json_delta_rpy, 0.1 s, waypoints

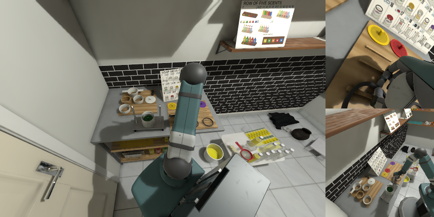R 336 -337 809, -8 11 -99, 60 -79 -14, 0, tips 18 37 105, 20 52 107, 6 44 67. Base. Head -39 49. Camera 1 123 1598, 51 -42 -75, -63 -77 0

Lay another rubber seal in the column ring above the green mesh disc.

{"arm": {"position": {"x": 6.6, "y": 12.2, "z": 71.5}, "rotation": {"roll": 0.0, "pitch": 0.3, "yaw": 0.4}, "grip": 0.01, "thumb": {"thumb_x": 1.0, "thumb_y": 6.8, "thumb_z": -2.1}, "index": {"index_x": 0.3, "index_y": -8.0, "index_z": -3.5}, "middle": {"middle_x": 0.0, "middle_y": 1.0, "middle_z": -4.3}}, "base": {"forward": 0.7, "left": 0.0, "turn_left": 0.0}, "head": {"pan": 0.5, "tilt": 0.1}}
